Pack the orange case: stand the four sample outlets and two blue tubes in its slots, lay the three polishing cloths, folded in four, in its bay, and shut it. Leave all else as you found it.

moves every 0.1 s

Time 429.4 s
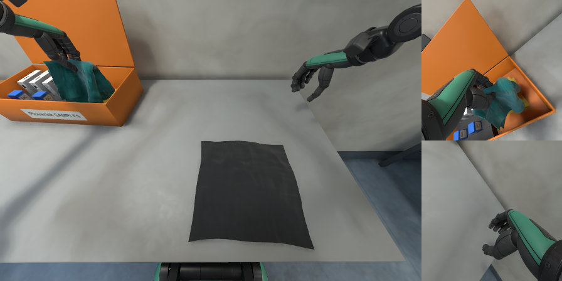C554 R572565345500600500458500591042t515518624i521575625m504575625r487575621l472578609e620535250 L399551353500600501492501400000t515452620i520440625m503444625r487447622l472445610e377529251 E500538

L499511490
L499511490
L500511490
L499511492
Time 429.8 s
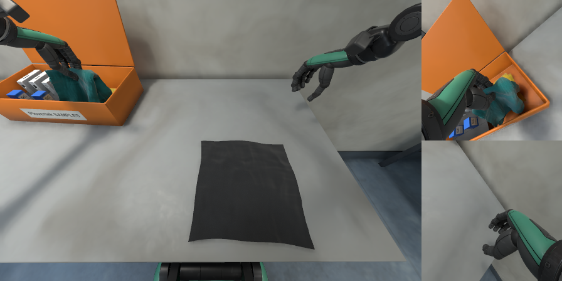C554 R572564345500600500458500591042t515518624i521575625m504575625r487575621l472578609e620536250 L399555349500600501492501400000t515452620i520440625m503444625r487447622l472445610e375530247 E500538

L499511495499500500500
L500512499498500500500
L500513503497500500500
L500512506497500500500
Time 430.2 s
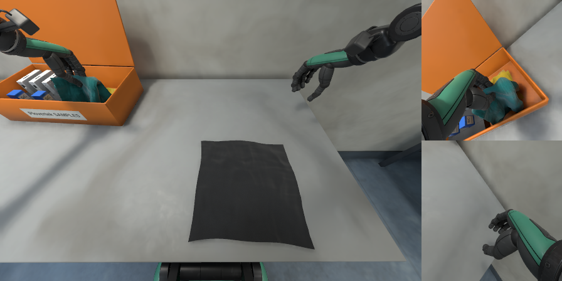C554 R572564345500600500458500591042t515518624i521575625m504575625r487575621l472578609e620536250 L399560349500600498492498400000t515452620i520440625m503444625r487447622l472445610e374531246 E500538

L501511508496500501500
L501511509496500501500
L502511511496500501500
L501510512497500500500
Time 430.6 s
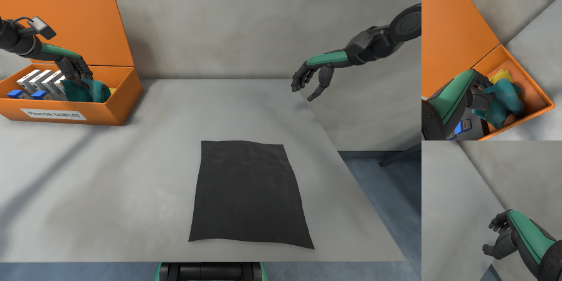C554 R572564345500600500458500591042t515518624i521575625m504575625r487575621l472578609e620536250 L399565353499600492492492401000t515452620i520439625m503444625r487447622l472445610e377532251 E500538

L501510512497500500500
L501510512496500501500
L501510512496500501500
L501509513496500501500
